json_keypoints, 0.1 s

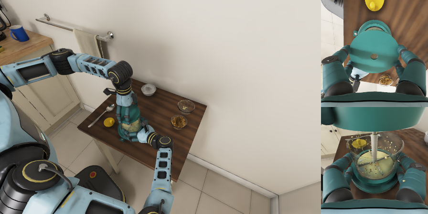R 427 -111 41, -1 95 -30, 100 1 0, 89, tips 18 -51 131, 19 54 132, -19 58 131, -19 -57 132. L 429 -92 137, 0 -1 -100, 86 51 0, 94, tips 20 54 131, 19 -56 131, -19 -54 132, -19 54 132. Base. Camera 190 -484 679, 51 42 -75, 67 -74 3
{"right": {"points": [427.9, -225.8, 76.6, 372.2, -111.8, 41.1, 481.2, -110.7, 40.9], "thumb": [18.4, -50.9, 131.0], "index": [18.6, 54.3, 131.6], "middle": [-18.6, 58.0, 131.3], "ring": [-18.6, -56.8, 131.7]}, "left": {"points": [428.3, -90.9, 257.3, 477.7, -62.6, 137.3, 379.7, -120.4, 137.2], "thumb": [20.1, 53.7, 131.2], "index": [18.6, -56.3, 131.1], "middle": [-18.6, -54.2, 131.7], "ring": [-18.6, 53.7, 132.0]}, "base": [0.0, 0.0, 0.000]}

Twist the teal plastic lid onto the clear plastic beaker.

{"right": {"points": [427.9, -225.4, 76.1, 379.7, -111.0, 41.1, 474.2, -110.3, 41.0], "thumb": [18.1, -7.8, 125.0], "index": [18.6, -11.9, 114.3], "middle": [-18.6, -10.0, 116.3], "ring": [-17.6, 9.2, 116.7]}, "left": {"points": [428.4, -91.0, 257.3, 471.3, -66.4, 137.3, 386.3, -116.7, 137.2], "thumb": [17.8, 9.6, 126.2], "index": [24.6, 11.7, 115.1], "middle": [-12.6, 9.8, 115.7], "ring": [-12.6, -9.3, 117.0]}, "base": [0.1, -0.2, 0.000]}
